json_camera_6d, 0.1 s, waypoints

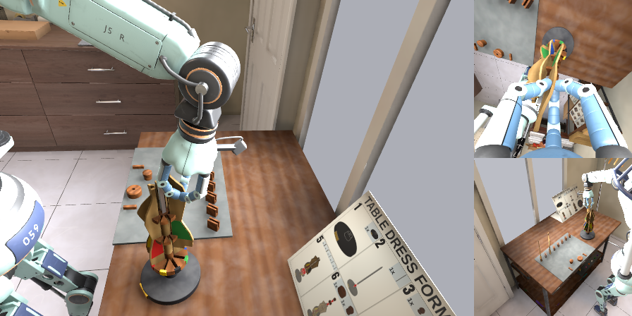R -109 66 563, -29 72 63, -14 62 -77, 1, tips 0 -10 146, 6 5 144, -5 5 144. Base. Camera 717, 7 -79 -61
{"arm": {"position": [-0.109, 0.066, 0.563], "rotation": [0.947, 0.312, 0.078, -0.142, 0.624, -0.769], "gripper": 0.001, "thumb": [0.000, -0.010, 0.146], "index": [0.006, 0.005, 0.144], "middle": [-0.005, 0.005, 0.144]}, "base": [0.000, 0.000, 0.000]}

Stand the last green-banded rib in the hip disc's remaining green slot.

{"arm": {"position": [-0.113, 0.093, 0.584], "rotation": [0.947, 0.309, 0.087, -0.132, 0.623, -0.771], "gripper": 0.007, "thumb": [0.000, 0.008, 0.135], "index": [-0.011, -0.007, 0.131], "middle": [0.012, -0.007, 0.130]}, "base": [0.001, 0.000, 0.000]}
